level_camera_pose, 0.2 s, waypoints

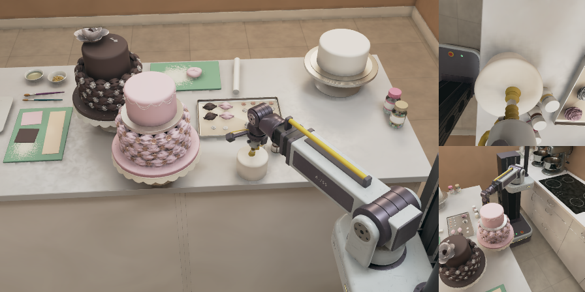R 112 1299 1318, -9 99 8, -47 -11 88, 0. Camera 1374, 0 69 72, 100 0 0
R528825579491599508453489588000

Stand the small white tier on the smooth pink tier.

R526815578492599508453490588000
